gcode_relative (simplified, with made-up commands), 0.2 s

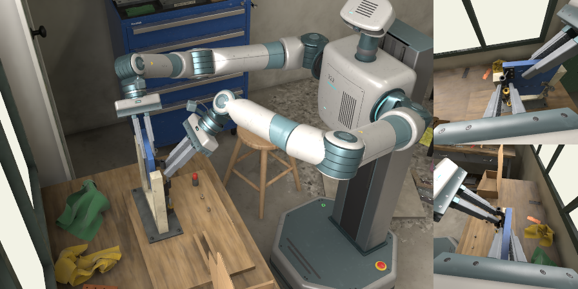R 809 -45 276, 13 65 -75, 98 -21 -1, 16. L 781 24 259, 73 -10 -68, -13 -99 0, 20. Base. Camera 1151 1019 1274, -35 -66 -66, -88 48 -1

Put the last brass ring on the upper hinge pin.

T1 G91 G1 X0.0 Y0.0 Z0.0 A0.0 B0.0 C0.0 S0.0
T2 G91 G1 X0.1 Y0.1 Z-5.0 A0.0 B0.0 C0.0 S0.5
